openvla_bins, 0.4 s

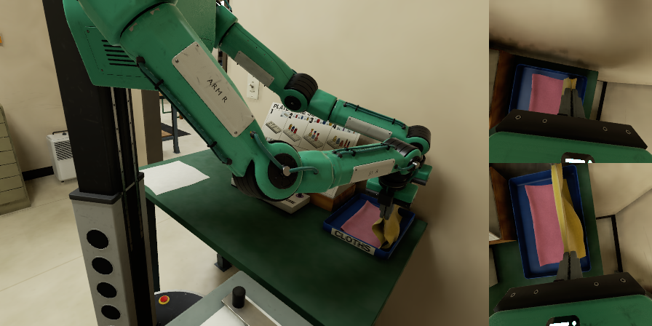R 404 146 759, 18 78 60, 73 30 -61, 2. L 535 99 893, 18 79 59, 73 29 -61, 2. Base. Camera 507, 6 -92 -38

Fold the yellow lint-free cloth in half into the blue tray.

113 140 147 128 128 128 2 112 139 147 128 128 128 0 128 128 128
